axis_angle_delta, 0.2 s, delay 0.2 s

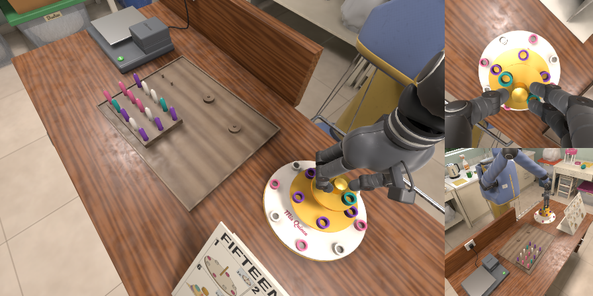R 609 163 177, -1 0 -100, 73 -68 0, 30, tips 0 -27 177, 15 26 178, -15 26 178. Camera 898 178 594, -26 -43 -86, -85 52 0

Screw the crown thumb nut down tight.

position: 0.0 -0.1 0.0; rotation: 0.01 0.01 1.00 39.5; gripper: 1.9; thumb: 0.0 0.5 -0.1; index: 0.0 -0.6 0.0; middle: 0.0 -0.5 0.0
